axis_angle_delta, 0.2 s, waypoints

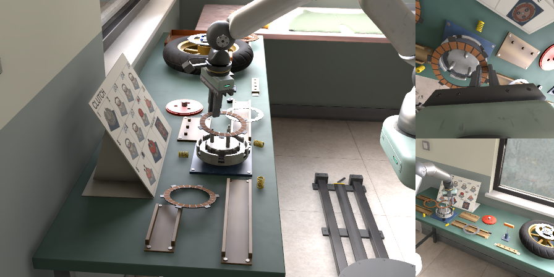R 644 55 132, 7 -11 -99, 50 -85 13, 14. Base. Camera 586 1380 700, 5 -90 -44, -100 -6 2

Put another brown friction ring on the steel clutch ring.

position: 0.0 0.1 -1.0; rotation: -0.60 -0.54 0.59 0.4; gripper: 0.8
base: 0.0 0.0 0.0
